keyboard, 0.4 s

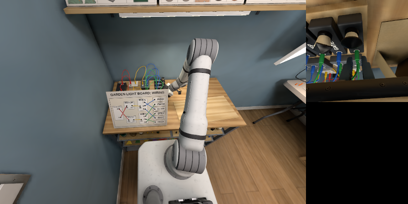R 64 689 581, -68 73 1, 0 1 -100, 19. Base. Camera 772, 0 80 59, 100 0 0

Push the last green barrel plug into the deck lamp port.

> d69 r70 k1 l7
